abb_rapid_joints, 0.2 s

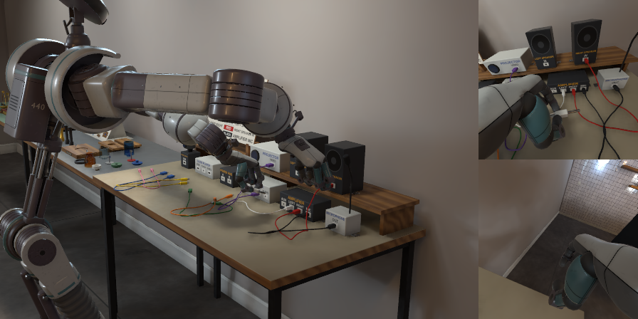R joints 126 77 -125 122 -129 94 -36, 579 -513 1037, 25 0 -97, -1 -100 0, 20, tips 24 30 133, 25 86 135, 9 54 93. L joints 89 23 -99 110 -153 75 -58, 642 -133 914, 9 -36 -93, -96 -27 1, 0, tips 24 -42 133, 27 -70 136, 9 -55 79. Torso joints 525. Base. Camera -589 -1731 1571, 57 78 -26, 81 -59 0
T_ROB_R: MoveAbsJ [126.4,76.6,-125.0,122.2,-129.0,94.1,-36.2], vmax, fine, tool0;
T_ROB_R: g_MoveTo 20.2;
T_ROB_R: Set_thumb [24.0,29.8,133.4];
T_ROB_R: Set_index [25.3,86.5,135.3];
T_ROB_R: Set_middle [8.8,54.3,92.6];
T_ROB_L: MoveAbsJ [89.0,23.4,-99.3,110.1,-152.8,75.4,-58.0], vmax, fine, tool0;
T_ROB_L: g_MoveTo 0.5;
T_ROB_L: Set_thumb [23.9,-41.6,133.1];
T_ROB_L: Set_index [27.4,-70.0,136.2];
T_ROB_L: Set_middle [8.9,-55.0,79.3];
Set_torso [525.1];
Set_base [0.0,0.0,0.0];

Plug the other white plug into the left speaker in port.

T_ROB_R: MoveAbsJ [126.5,76.6,-125.0,122.2,-129.0,94.1,-36.2], vmax, fine, tool0;
T_ROB_R: g_MoveTo 20.1;
T_ROB_R: Set_thumb [23.9,29.7,133.4];
T_ROB_R: Set_index [25.2,86.4,135.3];
T_ROB_R: Set_middle [8.9,54.2,91.9];
T_ROB_L: MoveAbsJ [87.3,18.4,-96.9,105.9,-152.6,88.5,-47.3], vmax, fine, tool0;
T_ROB_L: g_MoveTo 0.0;
T_ROB_L: Set_thumb [28.8,-68.5,117.1];
T_ROB_L: Set_index [33.3,-43.9,116.2];
